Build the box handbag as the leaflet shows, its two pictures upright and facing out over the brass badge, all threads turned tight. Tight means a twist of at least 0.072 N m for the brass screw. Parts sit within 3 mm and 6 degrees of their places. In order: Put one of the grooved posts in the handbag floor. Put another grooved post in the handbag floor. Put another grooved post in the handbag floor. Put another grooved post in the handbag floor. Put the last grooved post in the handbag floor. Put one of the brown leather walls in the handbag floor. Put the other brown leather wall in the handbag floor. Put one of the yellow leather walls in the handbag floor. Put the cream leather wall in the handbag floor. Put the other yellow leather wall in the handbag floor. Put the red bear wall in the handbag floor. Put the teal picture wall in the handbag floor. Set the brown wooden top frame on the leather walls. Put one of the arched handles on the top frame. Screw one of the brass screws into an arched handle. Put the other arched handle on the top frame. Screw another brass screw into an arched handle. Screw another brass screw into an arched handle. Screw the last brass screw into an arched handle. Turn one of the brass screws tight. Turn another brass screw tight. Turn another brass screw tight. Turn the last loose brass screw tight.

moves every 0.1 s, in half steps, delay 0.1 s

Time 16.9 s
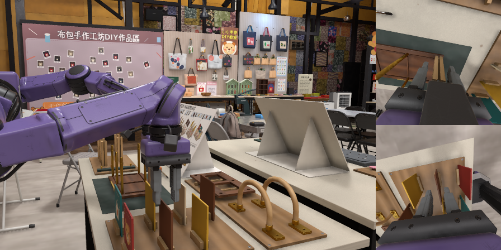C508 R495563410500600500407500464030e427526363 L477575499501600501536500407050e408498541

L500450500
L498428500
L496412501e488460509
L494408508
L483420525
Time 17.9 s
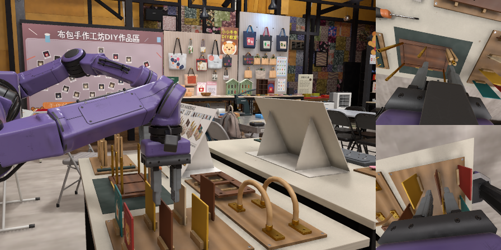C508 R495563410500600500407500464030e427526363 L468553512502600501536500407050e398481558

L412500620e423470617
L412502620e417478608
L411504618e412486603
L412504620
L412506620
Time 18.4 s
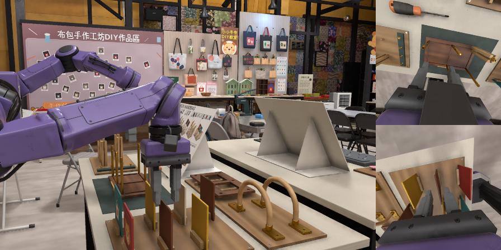C508 R495563410500600500407500464030e427526363 L451553536502600500536500407050e382476580

L412506622e397506586
L412510620e392516581
L412512620e389526576
L412516620e386530566
L413516618e384536559
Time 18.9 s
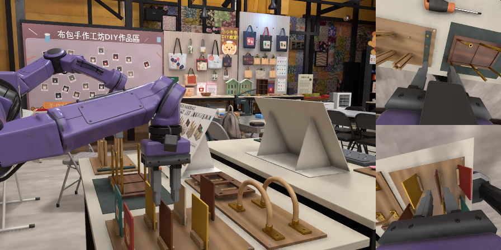C508 R495563410500600500407500464030e427526363 L434555559502600500536500407050e360479596

L416518613e390540549
L424518603499500504500e399544541
L436522585
L452526565
L469528542
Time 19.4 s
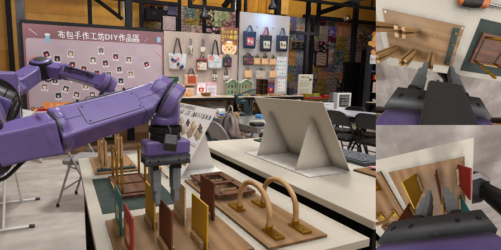C508 R494563410500600500407500464030e427526363 L420558579501600499536499407050e341487604

L483526523
hold
L497510503
hold
hold
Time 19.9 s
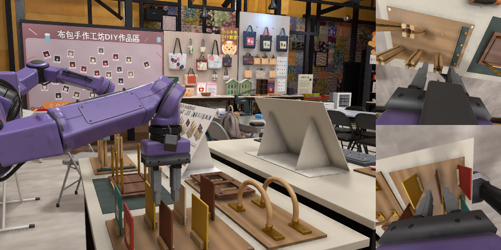C508 R495563410500600500407500464030e427526363 L418562581500600500536500407050e339489605

hold
L495506497502498500500
L488512495
L486532493
L488550495500498500500
L495562497
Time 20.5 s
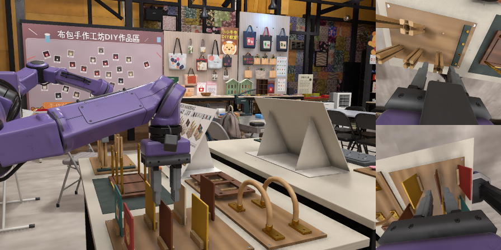C508 R494563410500600500407500464030e427525363 L416566581500600501537501407050e339490605

L498564499e512524507
L500552500
L500538500
L500522500
hold
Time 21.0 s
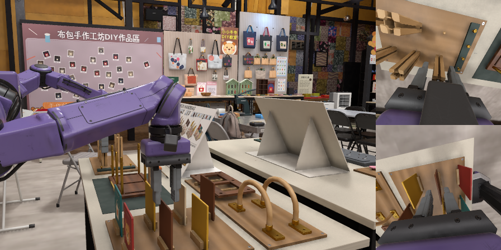C508 R494563410500600500407500464030e427525363 L416576580500600500537500407050e341494606

hold
L500500500500500500460
L498500500500500500460
L498498500500500500460
L500498500500500500490
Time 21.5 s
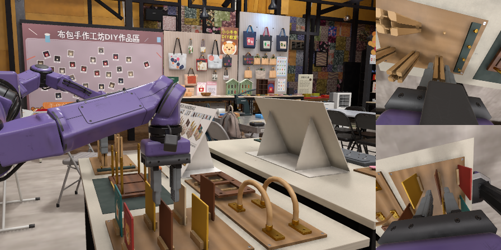C508 R494563410500600500407500464030e427525363 L416576580500600500537500407027e341494606

L500498500500500500490
L500500500500500500490
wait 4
L500490500
L501478498
L505456488
L510440473
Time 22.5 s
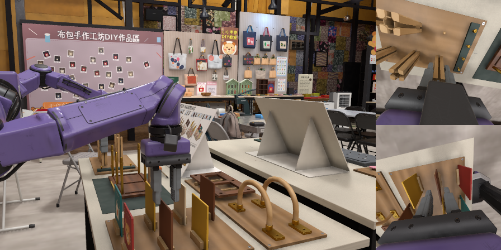C508 R495563410500600500407500464030e427525363 L416573580500600500538500407027e340493606

L522426447
L533420422e544448477
L541416404
L543418397
L544418393
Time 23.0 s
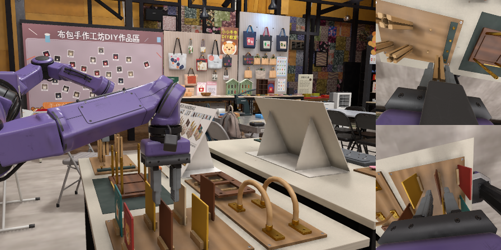C508 R495563410500600500407500464030e427526363 L422558566500600501537501407027e349482601

L546420392e568438449
L547426388498502499500e570444442
L548432384e571450438
L551446379e576456430
L553456376e580462423
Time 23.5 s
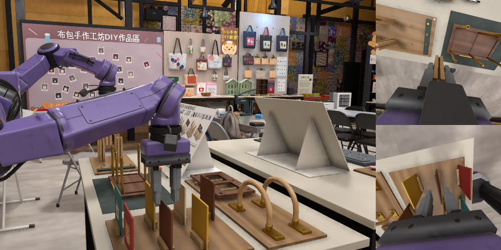C508 R495563410500600500407500464030e427525363 L431544544500600501537501407027e363471589

L554470374e583470418
L556480371e584478412
L555490370e585488408
L557494369e581496402
L557496369e577502399
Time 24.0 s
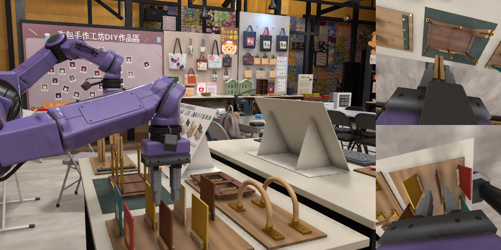C508 R495563410500600500407500464030e427525363 L442539519500600501537501407027e380466571

L556496371e570508399
L552496381e561514403
L546496392e552518409
L539502413
L529508431
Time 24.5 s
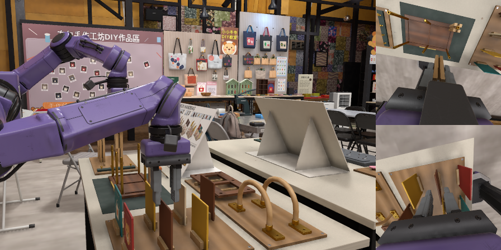C508 R495563410500600500407500464030e427526363 L452539495500600501537501407027e392468552

L519514458500502498500
L511516479
L504514493
hold
hold
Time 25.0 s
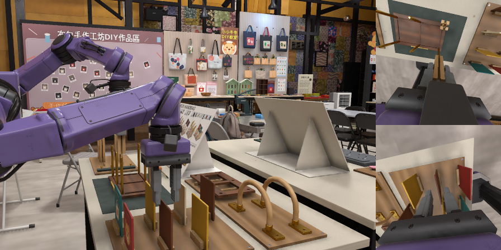C508 R495563410500600500407500464030e427526363 L454541490500600500536500407027e394470547

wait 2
L500502500
L500506498
L500510498
L500514498
L498514500
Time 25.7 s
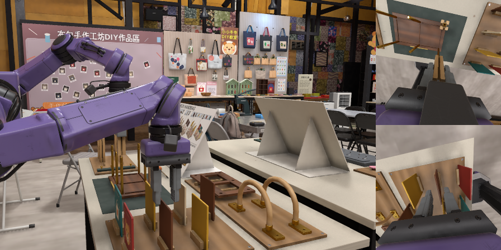C508 R495563410500600500407500464030e427526363 L454542489500600500536500407027e395471546

L498516500
L498514500
L500514500
L500512500
L500510500
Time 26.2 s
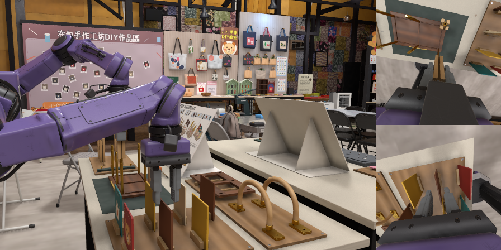C508 R494563410500600500407500464030e427526363 L454545489500600500536500407027e395471546

hold
hold
hold
L500500500
L500510500
L500522500
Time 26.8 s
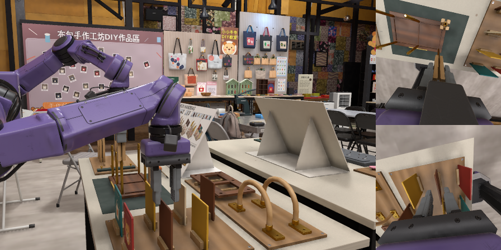C508 R495563410500600500407500464030e427526363 L454546489500600500536500407027e395472546

L500548500e515522503
L500570500e521530501
L500590500e525538500
L500598500e526540496
L500592500e523538494
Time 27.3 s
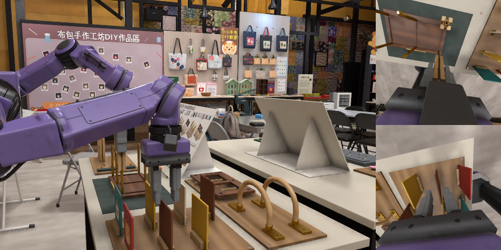C508 R495563410500600500407500464030e427526363 L454558489500600500536500407027e399477547

L498578499e519534493
L498562499e515528494
L500548500
L500536500
L500526500500500500523
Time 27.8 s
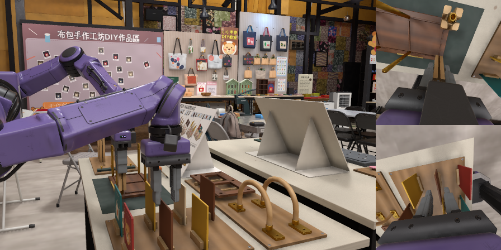C508 R495563410500600500407500464030e427526363 L454572489500600500536500407027e402483546

L500516500
L500508500
hold
hold
hold
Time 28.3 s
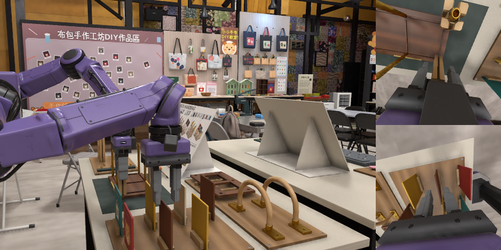C508 R495563410500600500407500464030e427526363 L454575489500600500536500407050e403484545

L500490500
L500478500
L500454500
L498432500
L499418502e480466511
L498414507e479466515
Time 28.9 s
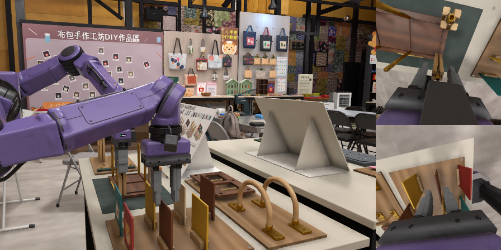C508 R495563410500600500407500464030e427526363 L454566489500600500536500407050e400479546

L493426524
L490444546
L484464578
L477480602e462480581
L474492623e455486595
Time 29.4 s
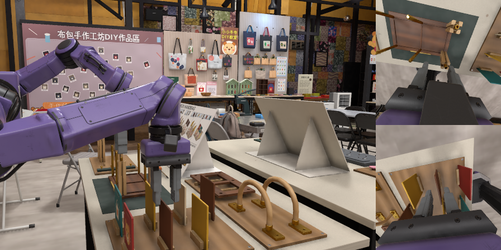C508 R495563410500600500407500464030e427526363 L452555499501600500536500407050e395473555

L471500635e450494600
L470504639e443498598
L470506641e438502595
L470506639e436506592
L470506641e432510586
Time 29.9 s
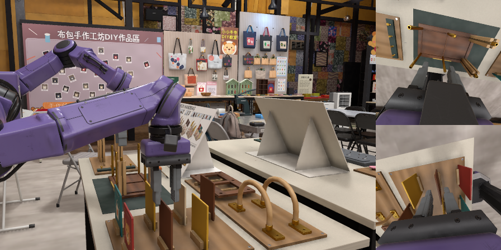C508 R495563410500600500407500464030e427526363 L447555526501600500536500407050e383473574

L470506641e429514583
L470506641e428520577
L470506641e427522571
L470506639e427526565
L468506641e428528559
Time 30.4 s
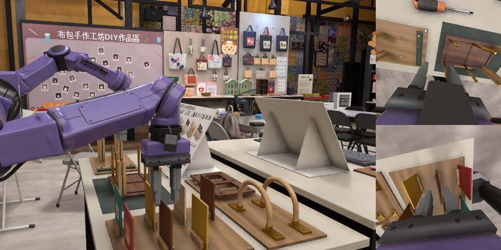C508 R495563410500600500407500464030e427525363 L441556553501600500536500407050e369476590

L470506641e428530552
L470506641e431532547
L470506641e436532540
L470506641e439532535
L470506639e445532530
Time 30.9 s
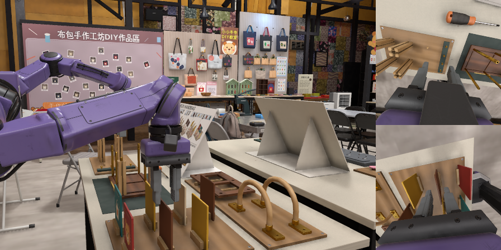C508 R495563410500600500407500464030e427526363 L435557581500600500536500407050e355483600

L472506630e452530524
L475506617e461528520
L479512593
L484518572
L490522544
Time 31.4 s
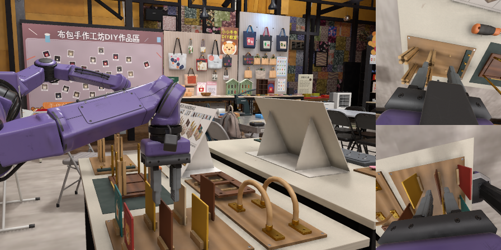C508 R494563410500600500407500464030e427526363 L431559603500600500536500407050e348488604

L495520524
L498514509
hold
L500504500
L500502500
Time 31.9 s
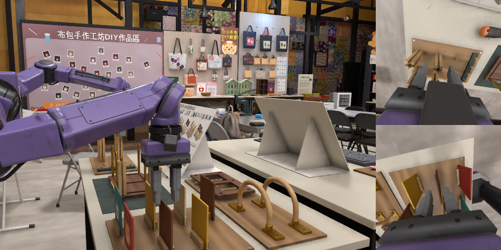C508 R495563410500600500407500464030e427526363 L430562606500600500536500407050e348489604

hold
hold
L493504498500498500500
L486512493
L484530494498496500500
L488550495
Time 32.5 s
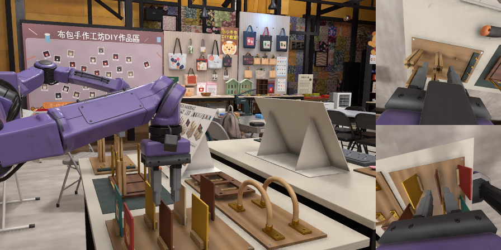C508 R495563410500600500407500464030e427526363 L429563605500600500537500407050e347490605

L493562498
L498566499500500500500
L498554499e508524506
L498538499e503518505
L500520500
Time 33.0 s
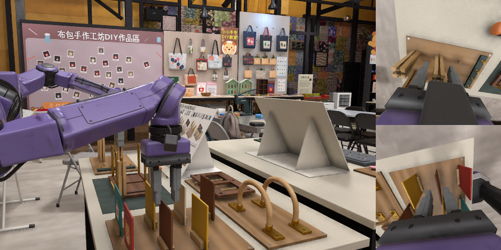C508 R495563410500600500407500464030e427525363 L428575605500600500537500407050e348494606

hold
L500504500
L500500500500500500460
L500500500500500500460
L500500500500500500471
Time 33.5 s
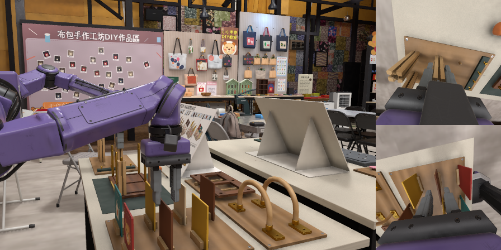C508 R495563410500600500407500464030e427525363 L428576605500600500537500407027e348494606

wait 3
L500490498
L501478496
L507456486
L515442468
L531432439
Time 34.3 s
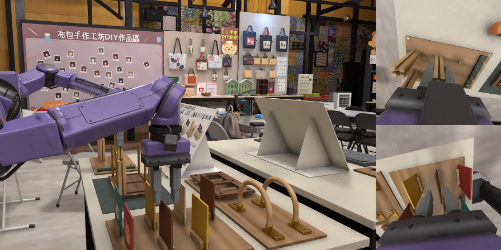C508 R494563410500600500407500464030e427525363 L429571604500600500537500407027e348492605

L543432414e538460479
L553434395e553458471
L557436386e560456465
L556438382e564454458
L556436382e565454454
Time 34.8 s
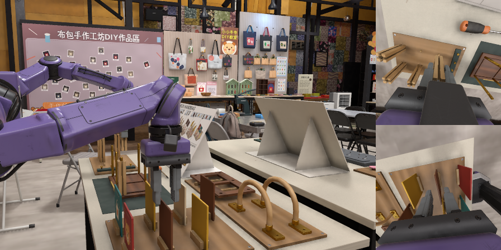C508 R495563410500600500407500464030e427525363 L438558584500600500537500407027e358483599

L558436381
L558436381500502498500
L558440381
L557444379e568468432
L559452377e571476427
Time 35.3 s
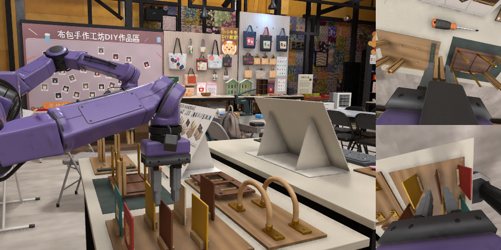C508 R495563410500600500407500464030e427525363 L449546561500600500537500407027e371474587

L561460376e574484423
R500500500 L562472374e576490416
L564482373e576496412
L559490379500502500500e572506413
L554496390
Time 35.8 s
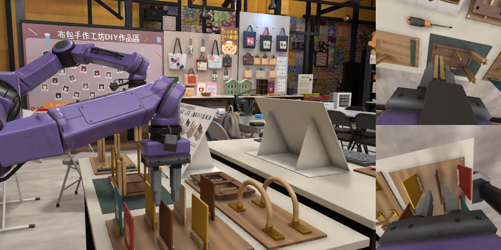C508 R495563410500600500407500464030e427526363 L462540536500600501537501407027e386472570

L544504409
L535510430
L522516456
L511516477
L504512493
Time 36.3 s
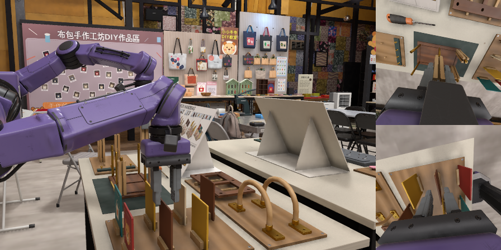C508 R495563410500600500407500464030e427526363 L468541522500600501536501407027e394475559

hold
L500504500
hold
hold
hold
hold
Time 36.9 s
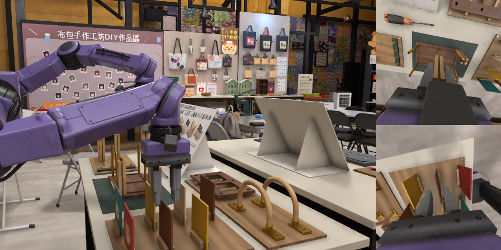C508 R495563410500600500407500464030e427526363 L468543522500600500536500407027e394475559

L498504500
L496508501500500498500
L496512501
L496514501
L499514502
L500516502
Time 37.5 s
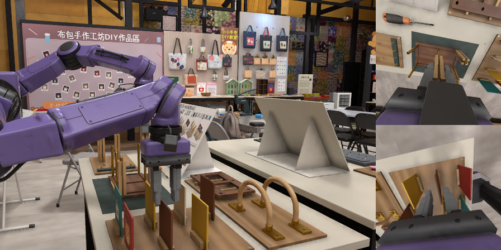C508 R494563410500600500407500464030e427526363 L468545522501600500536500407027e394475560

L500514500
L500514500
L500510500
hold
hold
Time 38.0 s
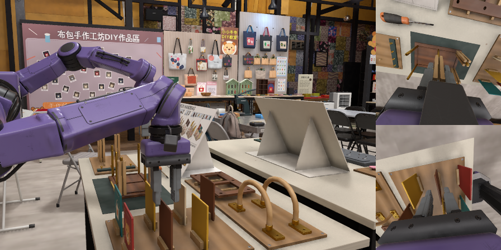C508 R495563410500600500407500464030e427526363 L468547522501600500536500407027e395476560

hold
L500502500
L500510500e504510507
L498522500
L498544500
L500566500
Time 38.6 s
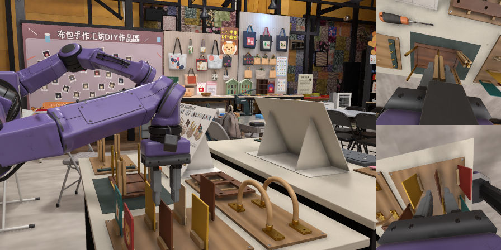C508 R495563410500600500407500464030e427526363 L468550522501600500536500407027e395478561

L500586500
L500594500e520542506
L500588500e518540506
L500574500
L498558500
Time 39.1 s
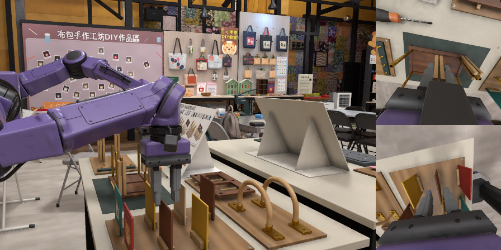C508 R495563410500600500407500464030e427525363 L468567522501600500536500407027e399485561

L498544500
L498534500
L500526500500500500523
L500516500
L500508500
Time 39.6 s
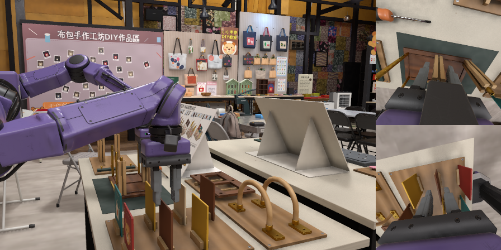C508 R495563410500600500407500464030e427525363 L468574522501600500536500407050e400488561

hold
hold
hold
L498490500
L498476500
L500452500
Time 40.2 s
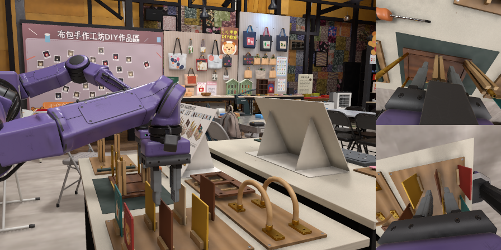C508 R495563410500600500407500464030e427525363 L468574522501600500536500407050e400487561

L500434500
L500424500e484470504
L497426503
L489438513
L478454530
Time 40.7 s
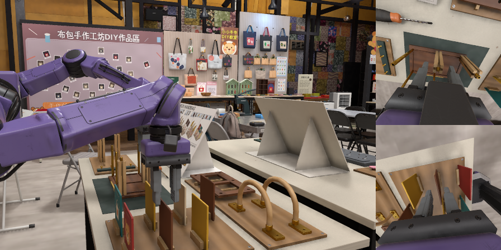C508 R495563410500600500407500464030e427525363 L468560522501600500536500407050e397481562

L461464553
L444472575e444472567
L430480595
L421490607
L415500615e410486589
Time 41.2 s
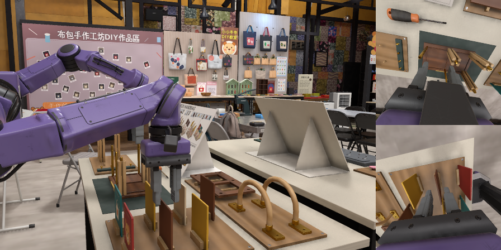C508 R495563410500600500407500464030e427526363 L457555537501600500536500407050e386475574

L413504616e406496588
L411508616e401504585
L413508616e399510578
L411508616e396514570
L411508618e392520565
